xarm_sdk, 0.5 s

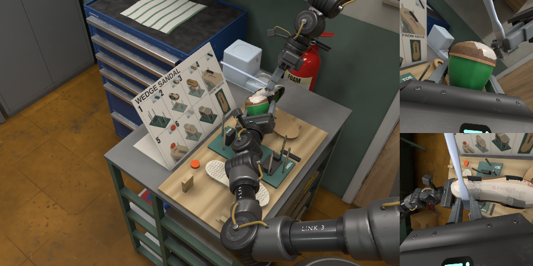R 540 -146 332, 23 50 -83, 32 -85 -42, 17. L 553 -125 244, 24 -97 -9, -85 -26 47, 73. Base. Camera 251 726 1096, 36 -56 -74, -85 -53 0
right.set_servo_cartesian([539.6, -146.2, 331.5, -153.1, -20.9, 10.3])
right.set_gripper_position(131)
left.set_servo_cartesian([552.6, -125.5, 243.9, 101.0, -61.7, 4.4])
left.set_gripper_position(566)
base.move(0.0, 0.0, 0.0)

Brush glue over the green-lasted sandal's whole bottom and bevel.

right.set_servo_cartesian([524.2, -236.9, 316.5, -166.3, -25.9, 10.8])
right.set_gripper_position(1)
left.set_servo_cartesian([553.0, -124.5, 243.7, 96.4, -61.6, 8.4])
left.set_gripper_position(503)
